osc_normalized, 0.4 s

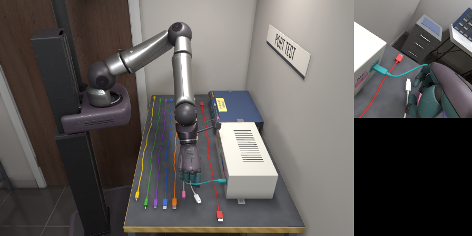R 331 -404 50, 10 -2 -99, -26 -96 0, 7, tips 17 32 106, 18 63 108, 6 43 74, -10 41 67, -21 39 59. Base. Camera 105 -1018 710, 21 82 -52, 97 -26 -1

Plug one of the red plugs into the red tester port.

[0.302, -0.492, -0.146, -0.035, -0.100, 0.000, 0.86, 0.000, 0.000, 0.000, 0.000, 0.000, 0.000, 0.000, 0.000, 0.000, 0.000, 0.000, -0.007, 0.000, 0.000, 0.000, 0.000, 0.000, 0.000]
